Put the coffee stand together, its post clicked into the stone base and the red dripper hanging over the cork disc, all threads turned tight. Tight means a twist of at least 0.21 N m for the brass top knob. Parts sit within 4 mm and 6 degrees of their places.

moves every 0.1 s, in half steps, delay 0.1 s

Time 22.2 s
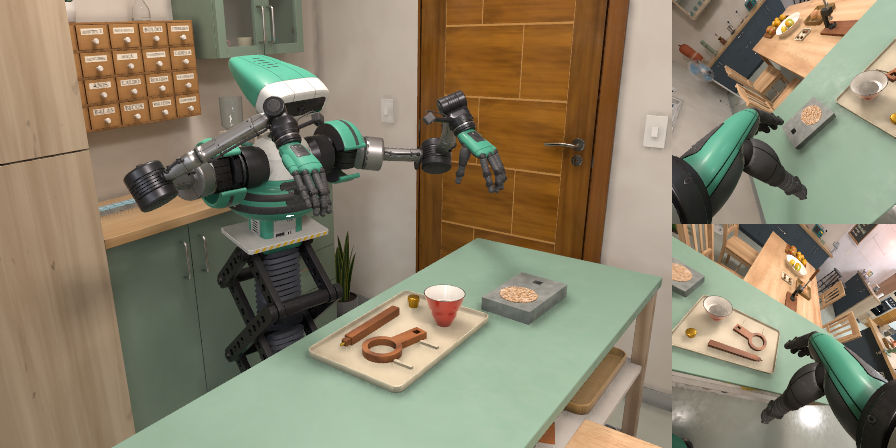C519 R483601572500600500559500419096t515488623i521606624m504606625r487607622l472604602e392590580 L586607627500600500442500581096t515512623i521394624m504394625r487393622l472396602e575607717

hold
B501503494
B503510479
B506519461
B508525449
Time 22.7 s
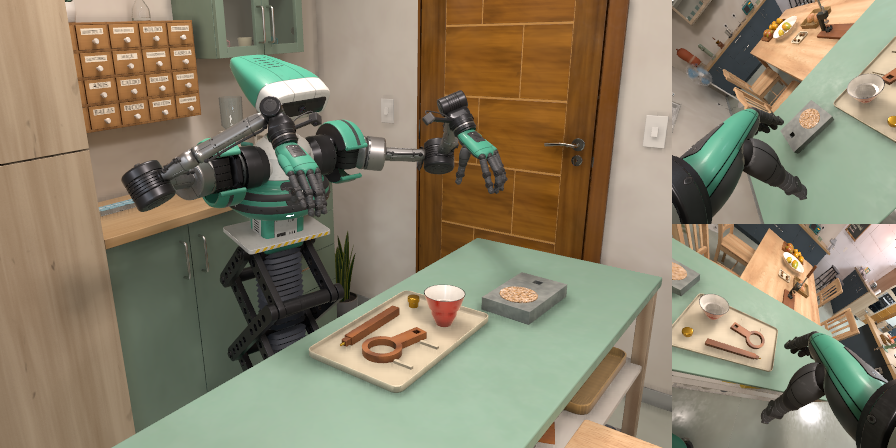C519 R479600571500600500554500416096t515488623i521606624m504606625r487607622l472604602e389589585 L585606620500600500447501585096t515512623i521394624m504394625r487393622l472396602e580607711

B509528445
B509525450
R498500500 L498498500 B506518463
B503509481
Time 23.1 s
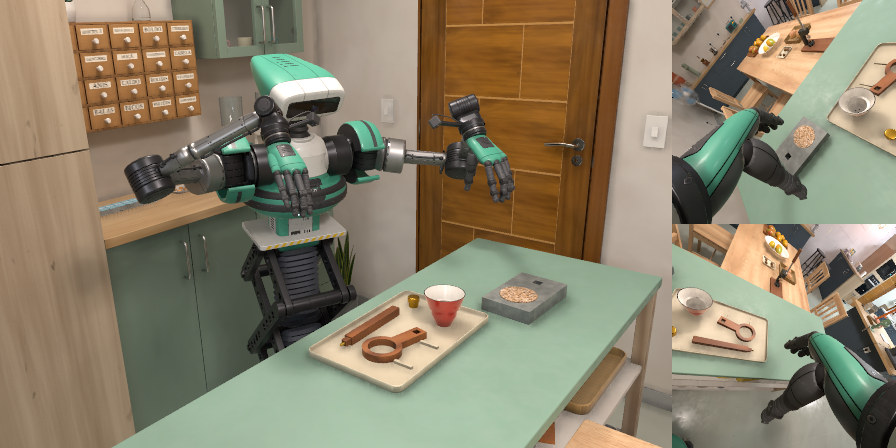C519 R474600572500600500542500409096t515488623i521606624m504606625r487607622l472604602e385590598 L586607605500600500459500591096t515512623i521394624m504394625r487393622l472396602e592607695

hold
hold
hold
hold
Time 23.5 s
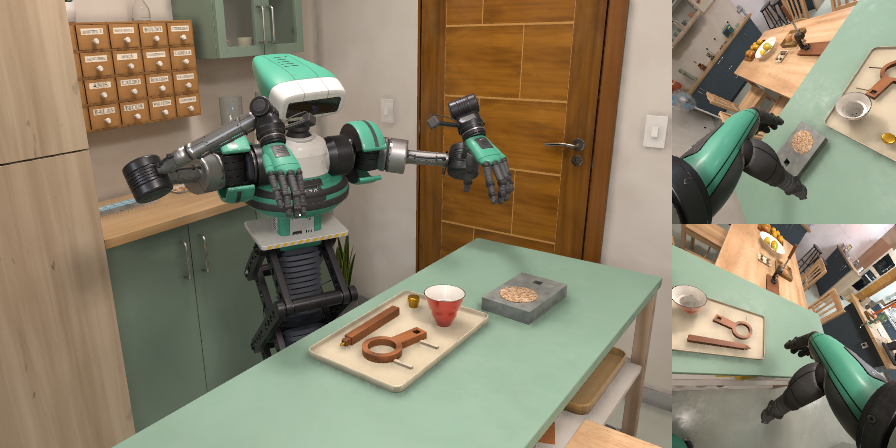C519 R472600572500600500541500409096t515488623i521606624m504606625r487607622l472604602e385590599 L584606604500600500460500592096t515512623i521394624m504394625r487393622l472396602e593607694

hold
hold
hold
hold
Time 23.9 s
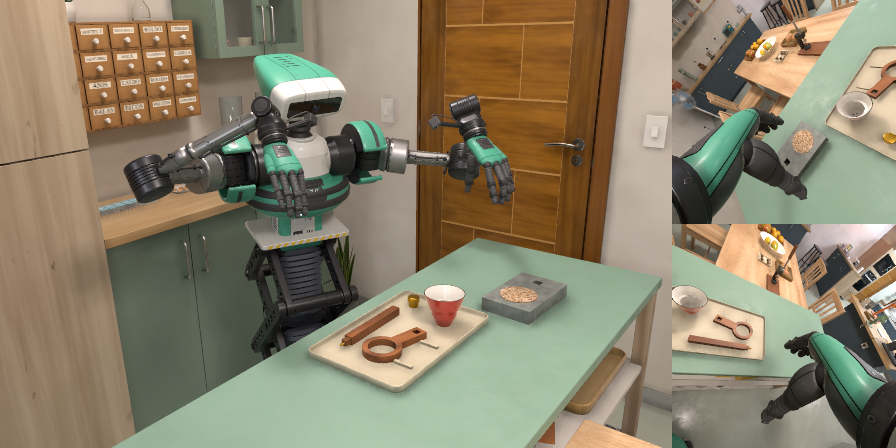C519 R473601572500600500541500409096t515488623i521606624m504606625r487607622l472604602e385590599 L585606604500600500460500592096t515512623i521394624m504394625r487393622l472396602e593607694

Lr500501500
Li501500500m501500500r500518501l500505503
Li502500500r500547490l503533506
Li502500500m502500500r502563461l507560489
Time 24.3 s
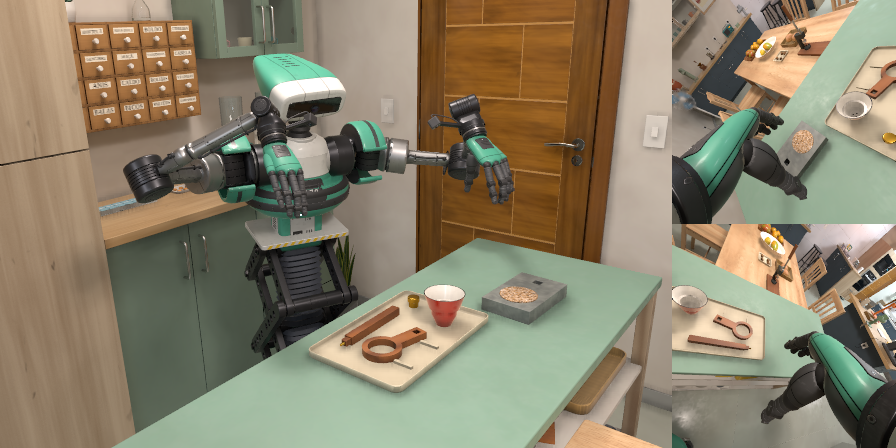C519 R473601572500600500541500409096t515488623i521606624m504606625r487607622l472604602e385590599 L585607604500600500460500592096t515512623i522395624m505394625r487415622l473406607e593607694

Lr503545450l507558460
Lr502519460l502530455
Ll501506469
Lr500501493l501500491
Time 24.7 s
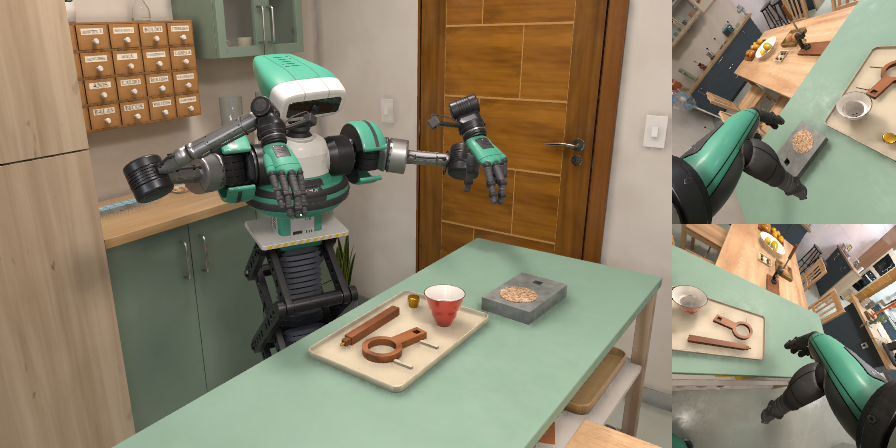C519 R473601572500600500541500409096t515488623i521606624m504606625r487607622l472604602e385590599 L584606604500600500460500592096t515512623i523394624m506394625r490460571l478461564e593607694

R498500500 L498500500t500498501i501505501m500502500r500500495l501500496
R483500493 L480502488500498500500t500493501i501511501m500508500
R464500486 L456508472500494500500t500489501i500514501m500512500r500499498l500499498
R445500476 L432512456500490500500t500488501i500512500m500512500
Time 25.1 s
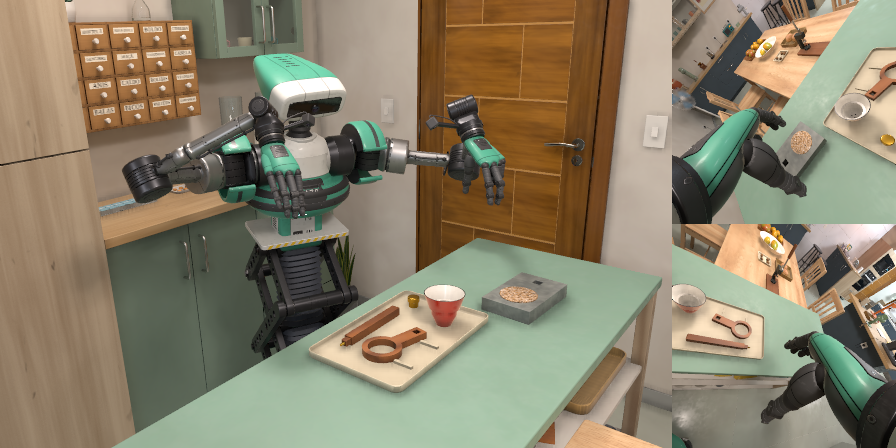C519 R469601570500600500541500409096t515488623i521606624m504606625r487607622l472604602e382590600 L580607602500600500458500591087t515505624i524405626m506401625r490460566l479461560e592607691

R438500473 L416518445500486500500t500488500i500511500m500512500
R443500476 L409522440500486498500t500488500i500511500m500512500
R458500483 L407526439500486498500t500488500i500512500m500512500
R477498490 L409528440500486500500t500488500i500512500m500512500
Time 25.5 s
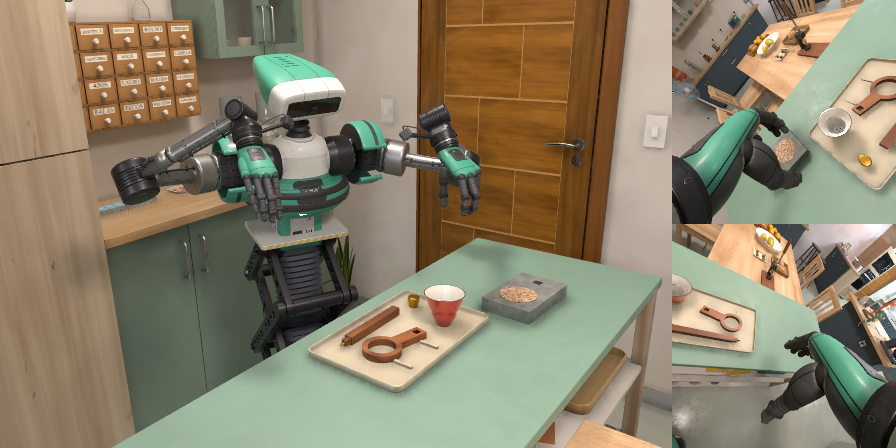C519 R458601565500600500541500409096t515488623i521606624m504606625r487607622l472604602e374592606 L562612589500600500449500586058t515491624i524420626m506416625r490460566l479461560e585609674

L410532442500486500500t500489500i500511500m500512500e454500425
L412536442500486500500t500490500i500506500m500511500
L412540442498486500500t500492500i500504500m500505500
R500500500 L412546444498486500500t500497500m500503500
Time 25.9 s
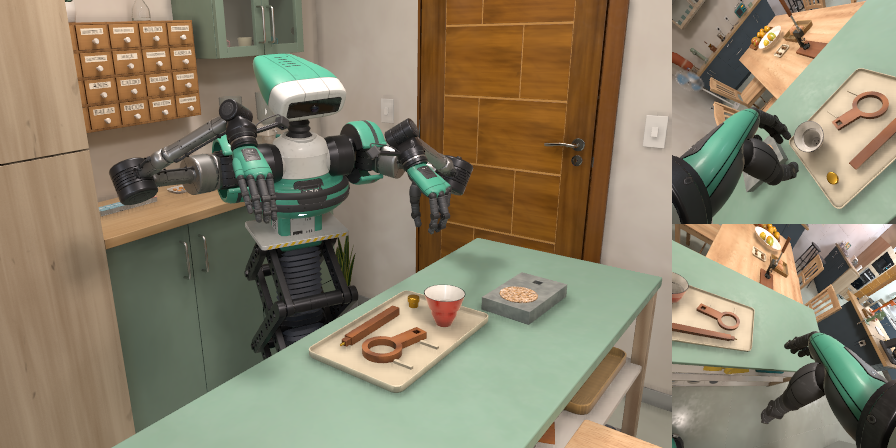C519 R457601565500600500541500409096t515488623i521606624m504606625r487607622l472604602e373593606 L543619577500600500440500580034t515478625i524430626m506429625r490460566l479461560e574610658

L416550447500486500500t500501500
L420556448500486500500t500496499i500503499m500504499r500500499l500500499
L423564450498486500500t500498500i500500499m500501500r500500499l501500500e435510454
L428574455498486500500i500499500r500500501e445500464
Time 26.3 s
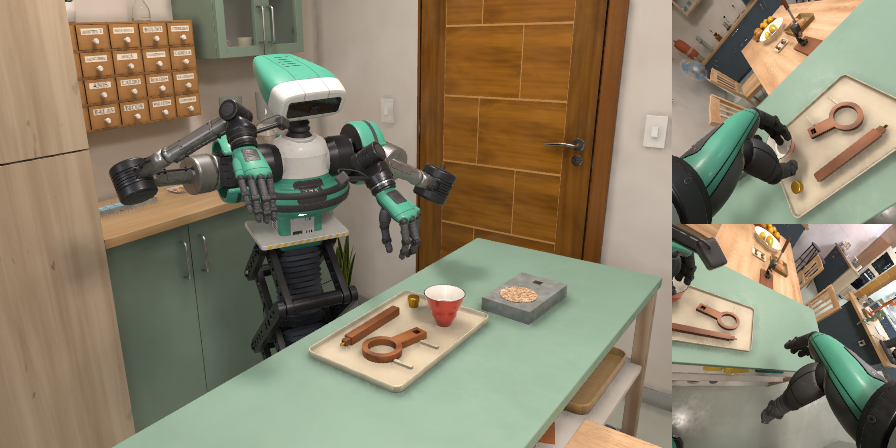C519 R457601564500600500541500409096t515488623i521606624m504606625r487607622l472604602e373593606 L525631566500600500432500574028t515475624i524433625m506432625r490460566l479461559e560612646

L438582459498486500500r500500501e446504471
L451590467500488500500e449520479
L463592477500488502500e456532486
L480580486498490502500
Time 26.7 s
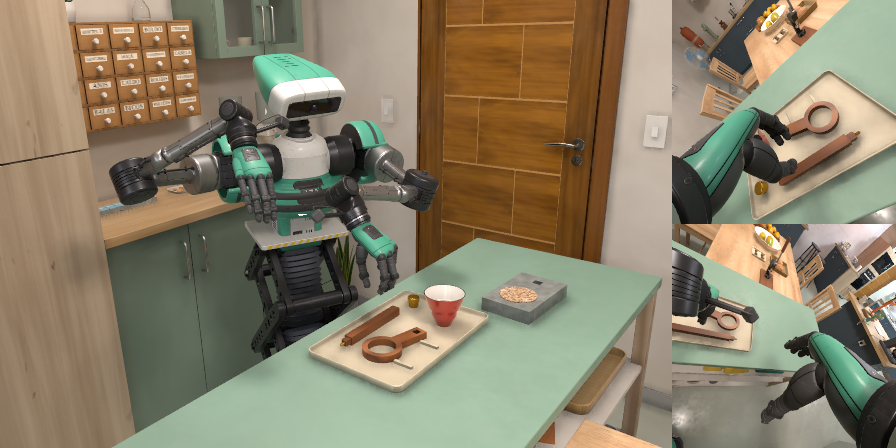C519 R457601564500600500541500409096t515488623i521606624m504606625r487607622l472604602e373592606 L514650558500600501426500567030t515476625i524430625m506431625r490460566l479461560e549615641

L493558495
L498532500
L500512500500500500500
hold
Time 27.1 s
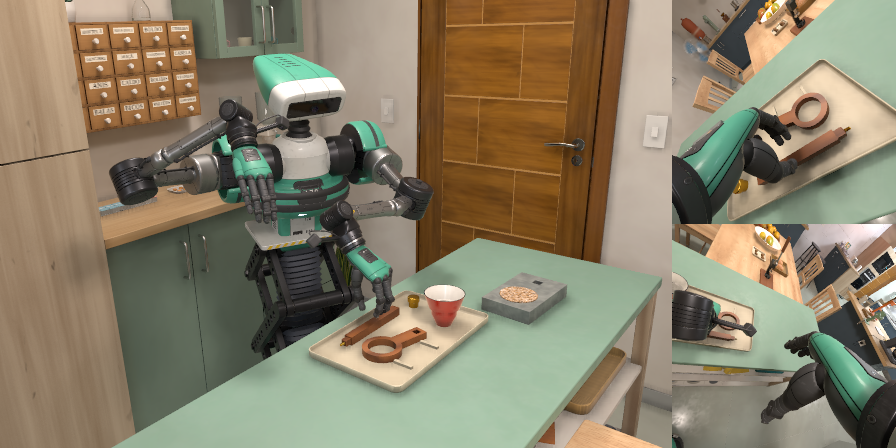C519 R457601565500600500541500409096t515488623i521606624m504606625r487607622l472604602e373593606 L513658558500600500424500565030t515476625i524430625m506431625r490460566l479461560e547619641

hold
hold
L500516502
L500530502
L500538502
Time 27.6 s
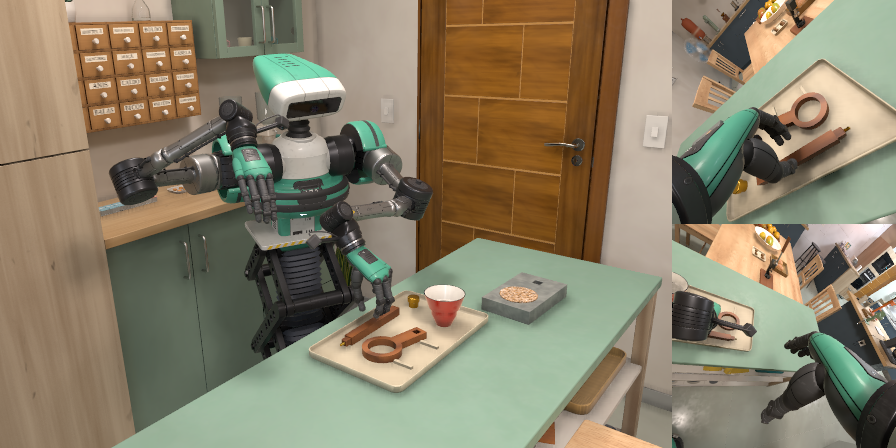C519 R457601565500600500541500409096t515488623i521606624m504606625r487607622l472604602e373593606 L513661558500600500424500565030t515476625i524430625m506431625r490460566l479461560e547621642

L500538500
L500534500
L500524500
L500512500
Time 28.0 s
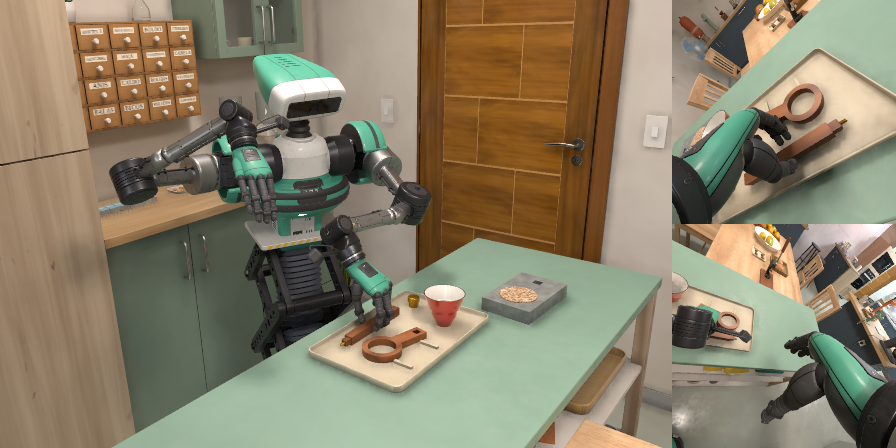C519 R457601564500600500541500409096t515488623i521606624m504606625r487607622l472604602e373593606 L513668558500600500424500565030t515476625i524430625m506431625r490460566l479461560e546624643

hold
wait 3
Lt500494500i500505500m500505500
hold
Li500505500m500505500
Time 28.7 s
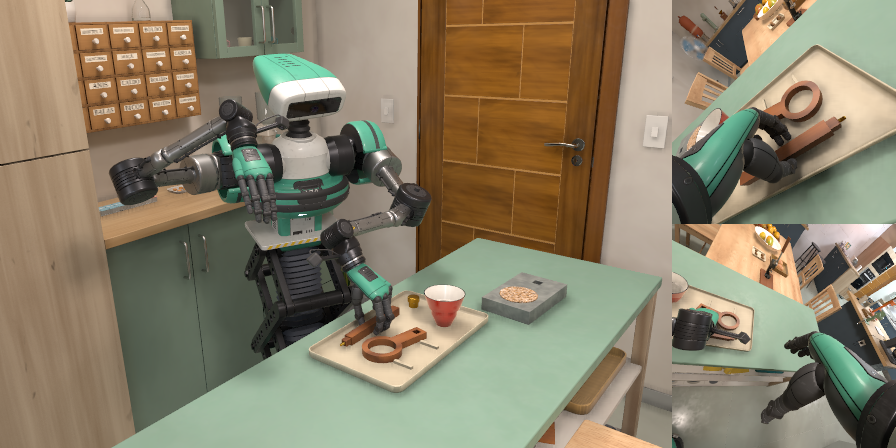C519 R457601564500600500541500409096t515488623i521606624m504606625r487607622l472604602e373593606 L513669558500600500424500565025t515473625i524433625m506434625r490460566l479461560e546624643

Lt500495500i500505500m500505500
Lt500495500i500505500m500505500
Lt499500500i500506500m500501500
Lt500493498i499503499m500503498r500500499l500500499
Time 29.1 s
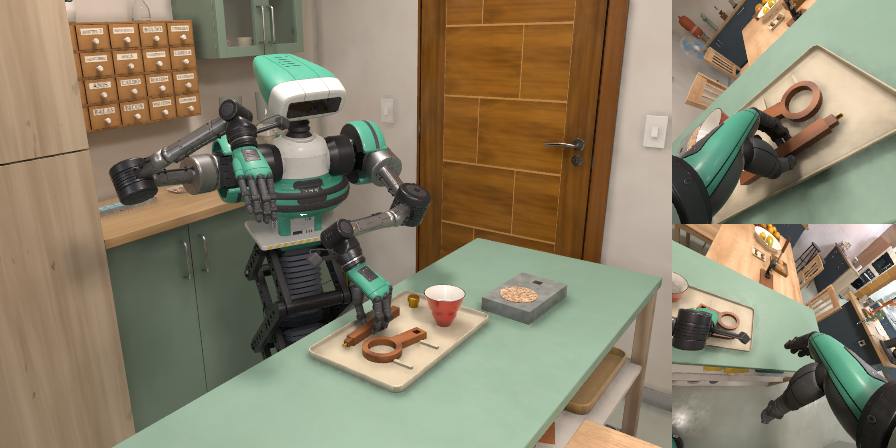C519 R457601564500600500541500409096t515488623i521606624m504606625r487607622l472604602e373593606 L513669557500600500424500565017t515470625i524438626m506438626r490460566l479461560e546624643

Lt501484495i499506498m500506497r500500497l500500498
Lt502477492i498508497m500509496l500500497
Lr500500497
Li498510497m499510496r500500497l501500497
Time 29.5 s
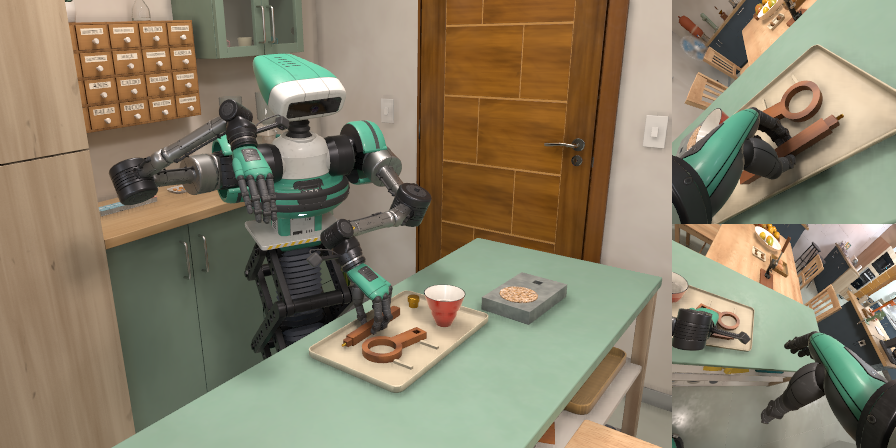C519 R457601564500600500541500409096t515488623i521606624m504606625r487607622l472604602e373593606 L513669558500600500424500565015t515468624i524438626m506438625r490460564l479461557e546624643

Li499510496r500500497
Lr500500497l501499498
Lr500500497l500500498
hold
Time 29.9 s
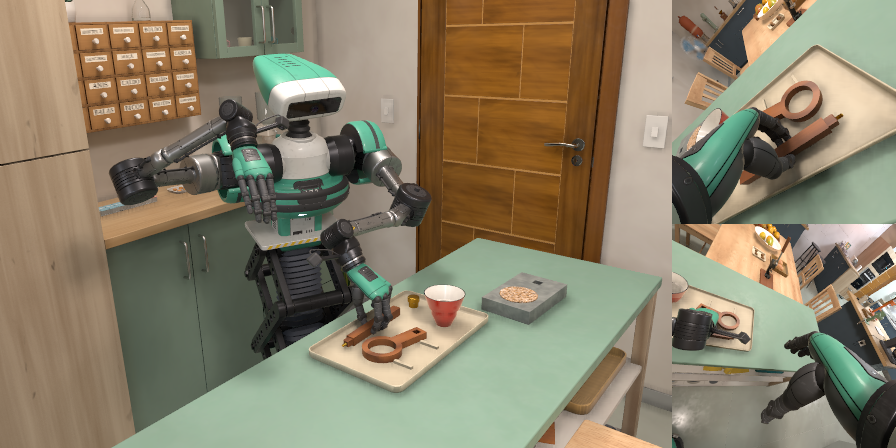C519 R457601564500600500541500409096t515488623i521606624m504606625r487607622l472604602e373593606 L513669558500600500424500565015t515468624i524438625m506438625r490460560l479460554e546624643

L502486502498500502500r500499497l500500498
L506464503495500503500
L517438509491500507500e539480511
L532420516483500515500r499499499l500499499e565482525
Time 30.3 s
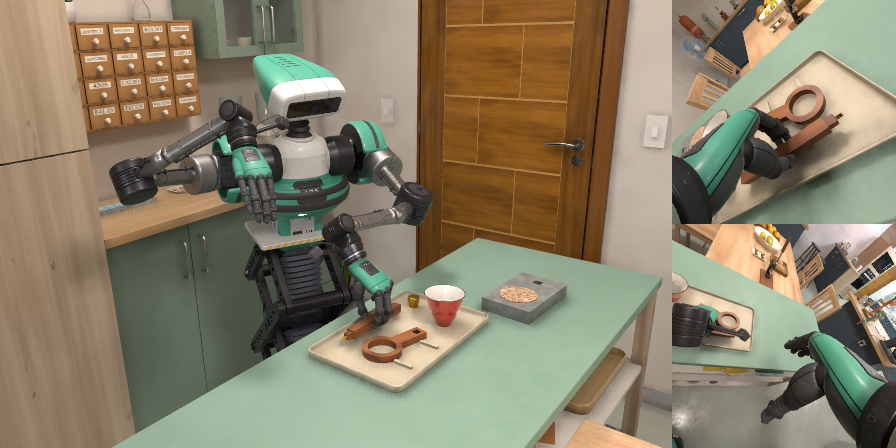C519 R457601564500600500541500409096t515488623i521606624m504606625r487607622l472604602e373593606 L514662558498600496424501565015t515468624i524438625m506438625r490459557l479460552e550622644

L551414525478500521500e584492545
L566418531476502522500e589500560
L573426535474502524500r500499499l500499499e589502572
L581436538474500524500
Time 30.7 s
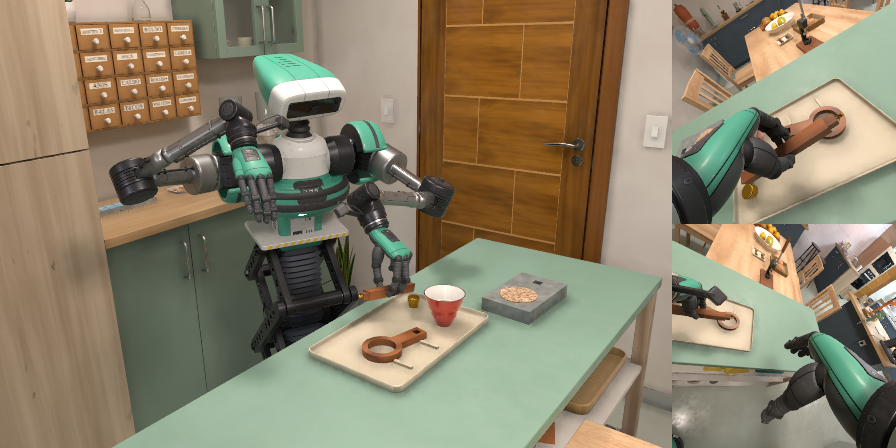C519 R457601564500600500541500409096t515488623i521606624m504606625r487607622l472604602e373592606 L526645563482596479424500566015t515468624i524438625m506438625r490459557l478459552e568621655

L584444541476500524500
L588448541476502522500
L593454540474502522500
L594458542474502524500e556496613
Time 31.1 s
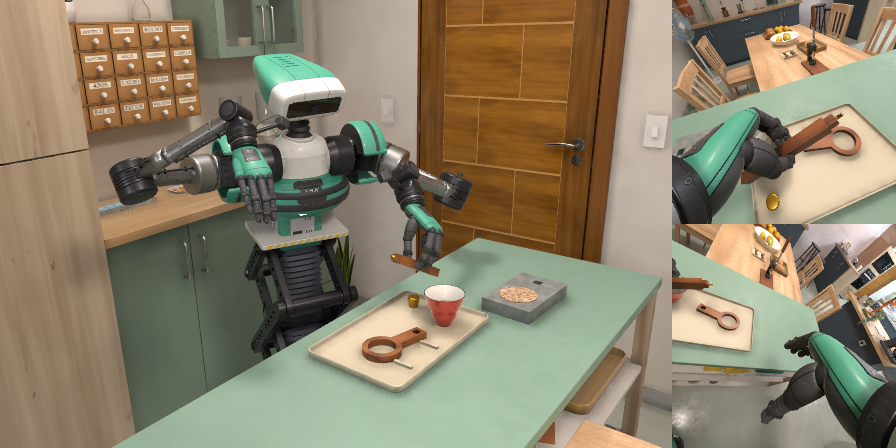C519 R457601564500600500541500409096t515488623i521606624m504606625r487607622l472604602e373593606 L544633571466586461425500566015t515468624i524438625m506438625r490458556l478459551e583623676

L594464542474502524500e547488618
L596468543474500522500e537484618
L596472545474500522500e527478616
L598476545474502524500e517470613
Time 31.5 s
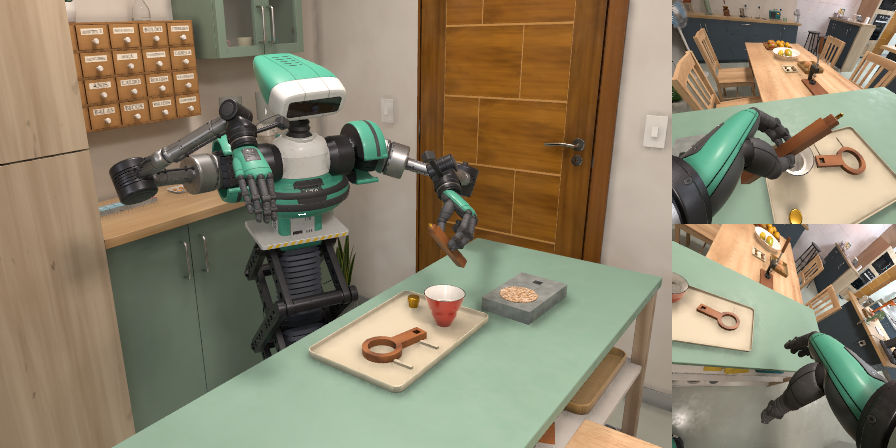C519 R457601565500600500541500409096t515488623i521606624m504606625r487607622l472604602e373593606 L564626580453570447425500566015t515468624i524438625m506438625r490458556l478459551e591620701

L598478543474502524500e510460605
L598482543474502524500
L594488542476502522500
L591490540476500520500
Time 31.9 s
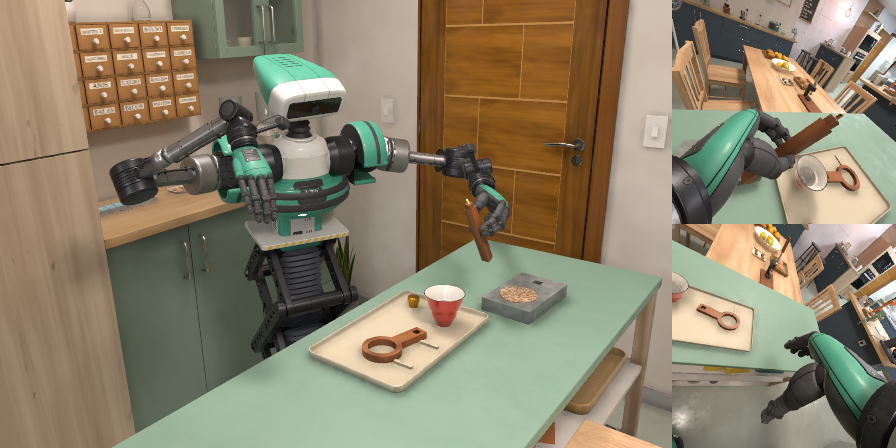C519 R457601565500600500541500409096t515488623i521606624m504606625r487607622l472604602e373593606 L584622589441550436427500568015t515468624i524438625m506438625r490458556l478459551e592611720

L585496535476500520500
L580500532479500519500e494498525
L578502532479500519500e491528519
L579510534479502519500e486564508
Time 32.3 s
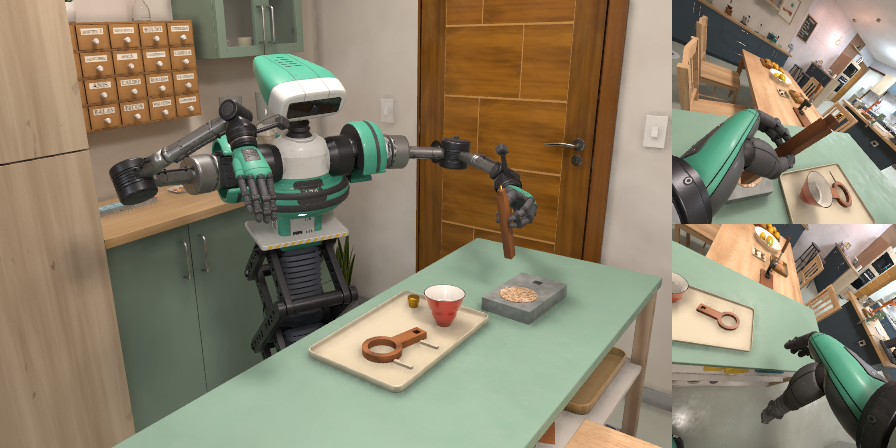C519 R457601564500600500541500409096t515488623i521606624m504606625r487607622l472604602e373592606 L602621595436531430426501568015t515468624i524438625m506438625r490458556l478459551e591609727

L589518538476502520500e479600494
L589534539474500522500
L581550536474500522500e464614461
L557556524479502519500e465594454
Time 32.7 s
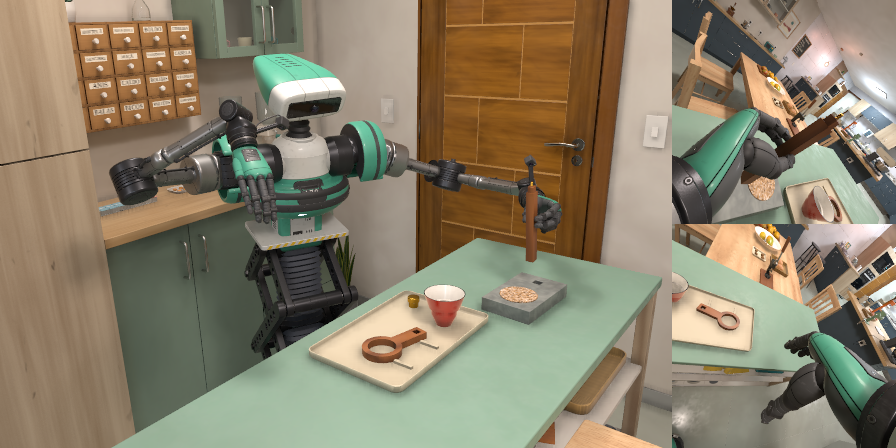C519 R457601565500600500541500409096t515488623i521606624m504606625r487607622l472604602e373593606 L620627604433508426426502567015t515468624i524438625m506438625r490458556l478459551e585631723

L527552511486502512500t503480493i498510497r500499500
L508536501
L502514500498500502500
hold
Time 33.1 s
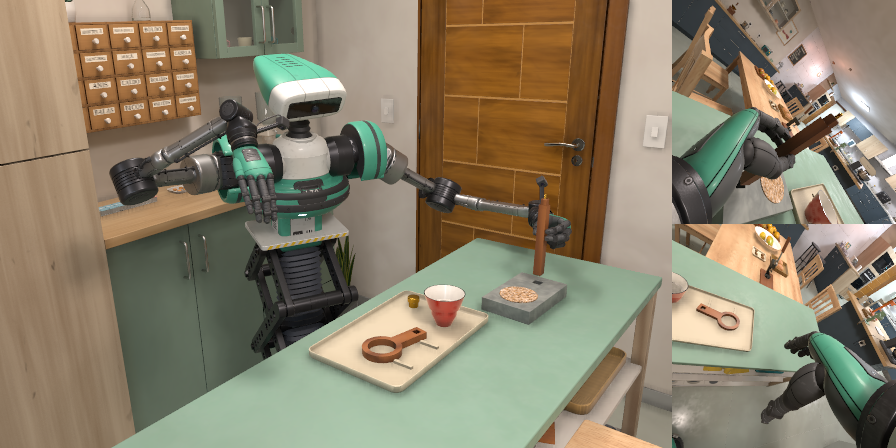C519 R457601564500600500541500409096t515488623i521606624m504606625r487607622l472604602e373593606 L624635605432500427427502568015t515468624i524438625m506438625r490457556l478459551e581640718

hold
hold
hold
L495506491500502498500
L491510484
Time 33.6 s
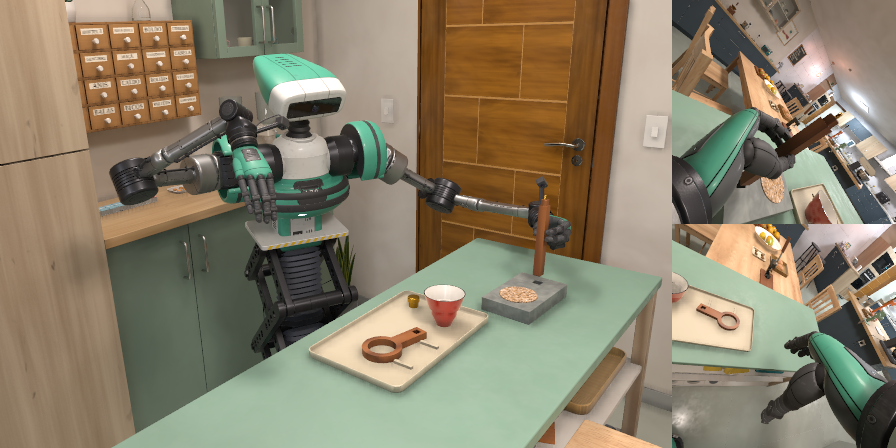C519 R457601565500600500541500409096t515488623i521606624m504606625r487607622l472604602e373593606 L624635604432500427427503568015t515468624i524438625m506439625r490457556l478459551e581640717

L492508486500502498500
hold
hold
hold
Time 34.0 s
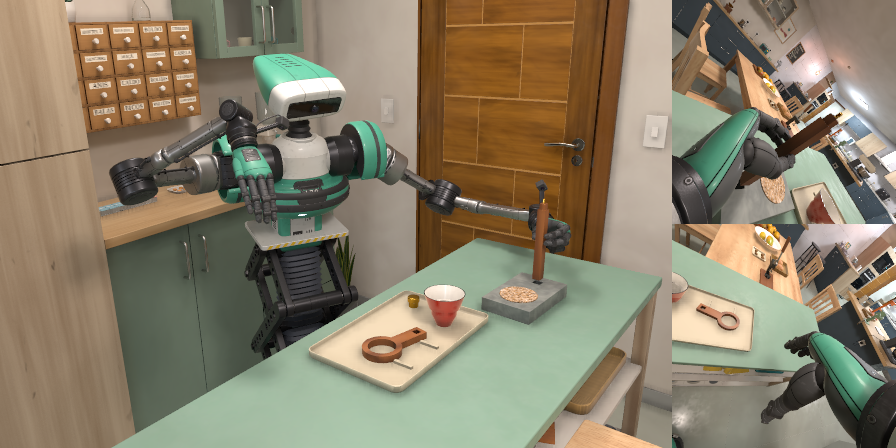C519 R457601565500600500541500409096t515488623i521606624m504606625r487607622l472604602e373593606 L623636603431501428428503569015t515468624i524438625m506439625r490457556l478459551e581641716

hold
L500508500
L502518500
L502522502
L500518502
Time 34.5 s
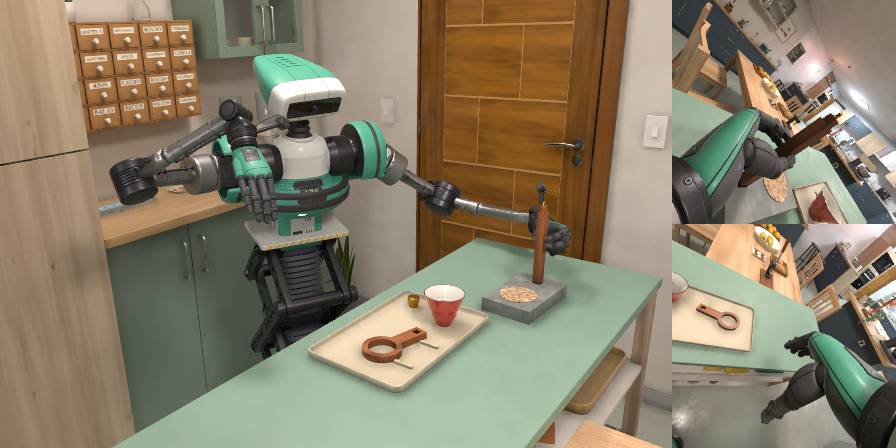C519 R457601564500600500541500409096t515488623i521606624m504606625r487607622l472604602e373593606 L623639603431501428428503569015t515468624i524438625m506439625r490457556l478459551e580642715

L498510500
L500504500
hold
hold
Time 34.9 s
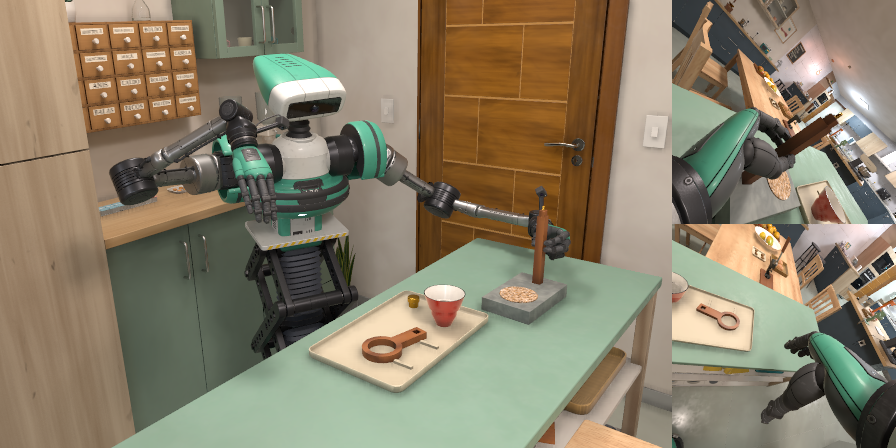C519 R457601564500600500541500409096t515488623i521606624m504606625r487607622l472604602e373593606 L623641603431501428428503569015t515468624i524438625m506439625r490457556l478459551e580643715

L500508500500498498500t503476491i498513495m500512495
L500518502500496498500t504469487i498516494m500515493
L498522502500496500500t504468486i497517494
L498520500m499515493
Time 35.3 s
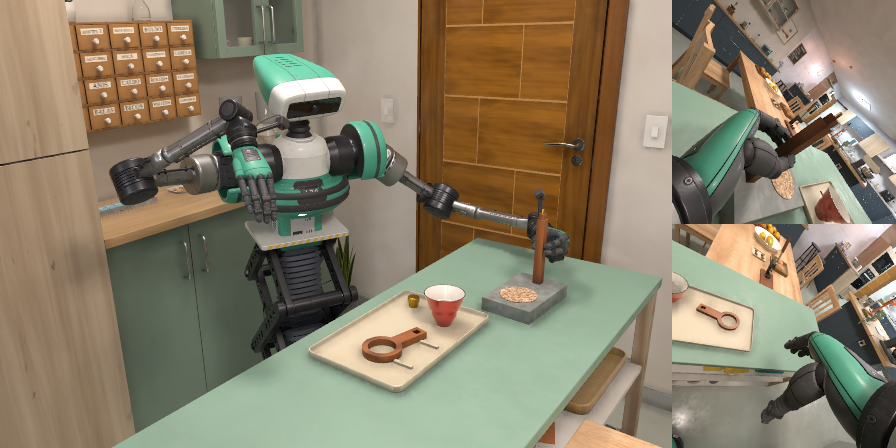C519 R457601565500600500541500409096t515488623i521606624m504606625r487607622l472604602e373593606 L623644603433501426426504567014t516468624i524439625m507439625r490457556l478459551e579644715

L500520500
L500518500
L500522500
L500526500
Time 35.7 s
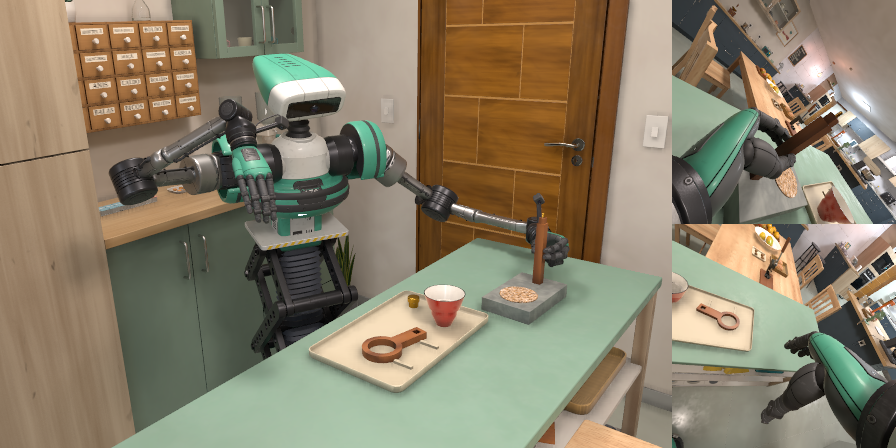C519 R457601565500600500541500409096t515488623i521606624m504606625r487607622l472604602e373593606 L623646603433500426426505567014t518467624i523438626m507439625r490457556l478459551e578645713

L500530500
L500530498t499469486
L500528500t496470487i498518493
L500528500
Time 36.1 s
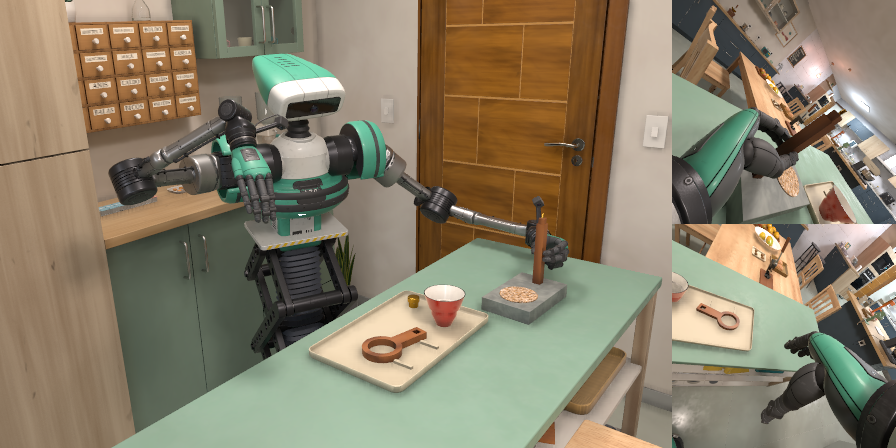C519 R457601565500600500541500409096t515488623i521606624m504606625r487607622l472604602e373593606 L623648603433500426426505567014t522467624i523438626m507439625r490457556l478459551e577646713

Lt498469486i498517493
hold
L500516500
L500506500
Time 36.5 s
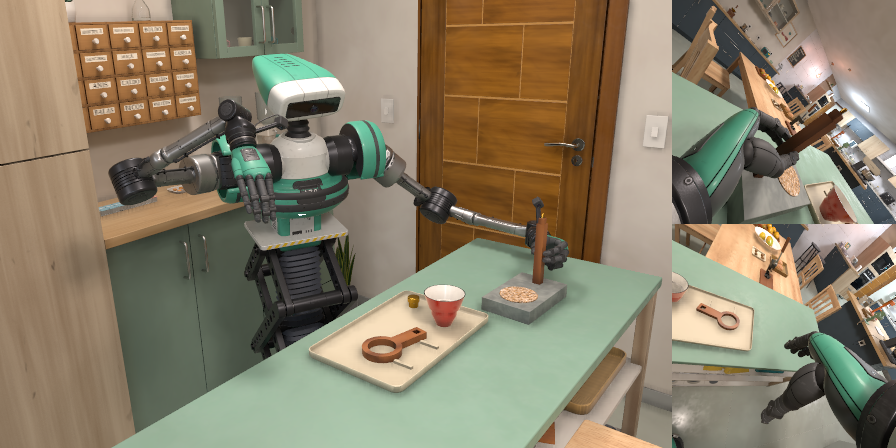C519 R457601565500600500541500409096t515488623i521606624m504606625r487607622l472604602e373593606 L623648603433500426426505567014t523467624i524438625m507438625r490457556l478459551e577646713

L500498500
L500494500
L500494500
hold
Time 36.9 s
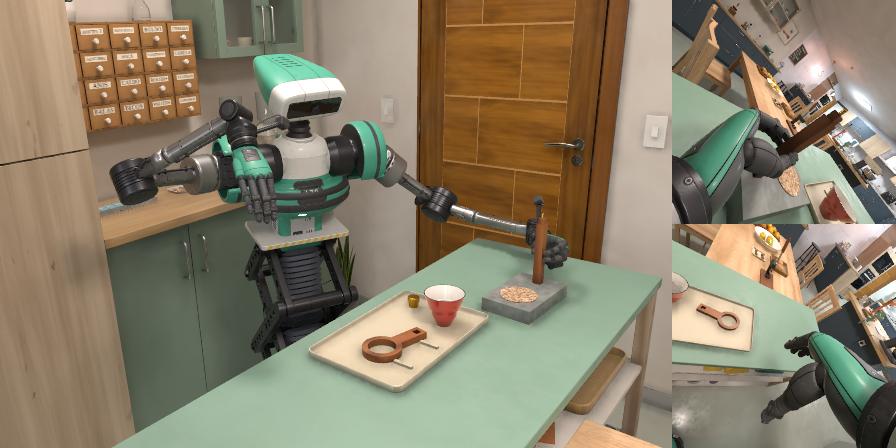C519 R457601565500600500541500409096t515488623i521606624m504606625r487607622l472604602e373593606 L623647603433501426426504567014t521467624i523438625m506439625r490457556l478459551e578646714

hold
L502496502t499484495i499508498m500508497
Lt501500500i501500500m500501500
L502496502t500501500i500499500m500499500
L502496502t500501500i500498500m500498500
L502496502t500501500i499498500m500498500
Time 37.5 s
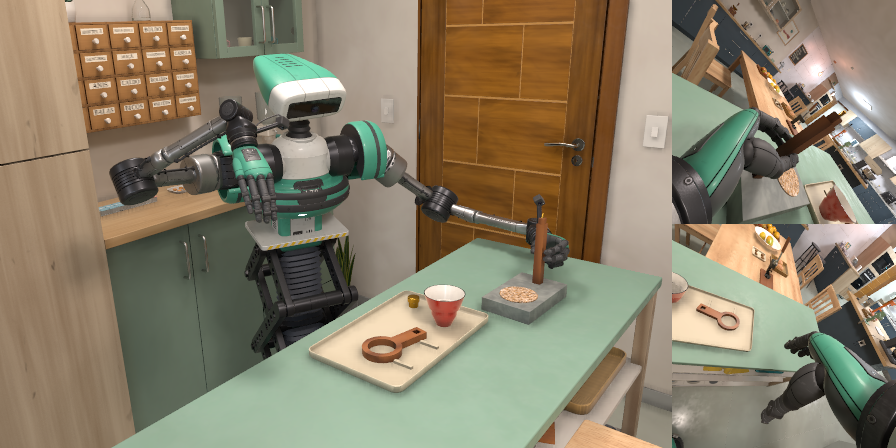C519 R457601564500600500541500409096t515488623i521606624m504606625r487607622l472604602e373593606 L623647603433501426426504567018t520470625i524436626m506437626r490457556l478459551e578645714

L502498502t501502500i500497500m500497500
L502500502t498509500i500492500m500492500r500501502l500500502
L503500505t496510500i500492500m500491500r500502506l500501503
L512494514i500494500r500501505l501502506
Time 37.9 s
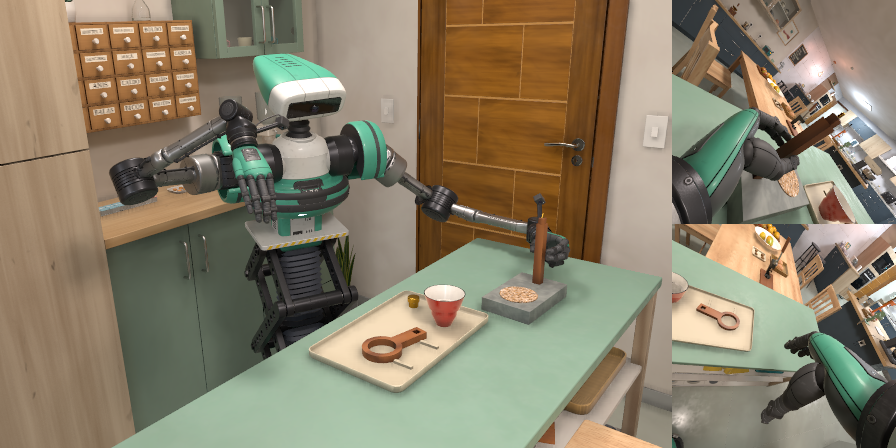C519 R457601564500600500541500409096t515488623i521606624m504606625r487607622l472604602e373593606 L624646604433501426426504567033t519477625i523429626m506430626r490459558l478459553e578645714

L522486526t497503500r500501503e510484512
L530462536t498501500r500500502l500500503e515474519
L534438538r500500502l500500502e520466524
L530418536r500500502l500500502
